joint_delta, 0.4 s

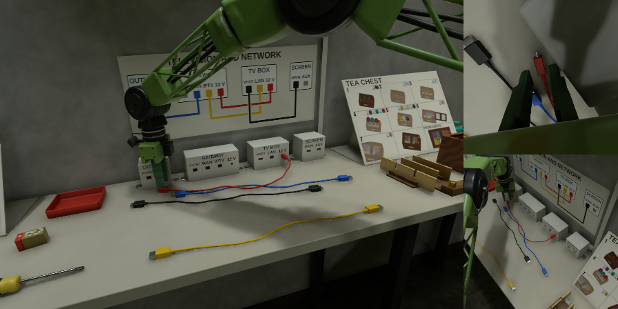R joints -7 63 55 0 62 -21, 1115 127 27, 0 0 -100, 47 -88 0, 24. Torso joints 597. Base. Camera 549 554 361, 55 -76 -35, -82 -57 -6

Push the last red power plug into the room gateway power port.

R500512505500483507500 B500500500
